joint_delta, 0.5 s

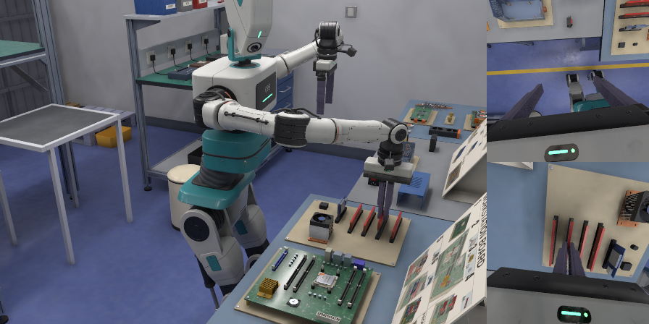R joints 94 27 -102 70 -83 82 138, 567 -178 48, 0 -1 -100, -100 9 0, 5. L joints 114 45 -77 123 -59 105 -96, 308 163 259, 0 0 -100, 0 -100 0, 128. Torso joints 365. Base. Camera 643 -1477 756, -34 85 -40, 93 36 -2

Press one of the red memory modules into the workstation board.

R556634501551517547416495 B500500500
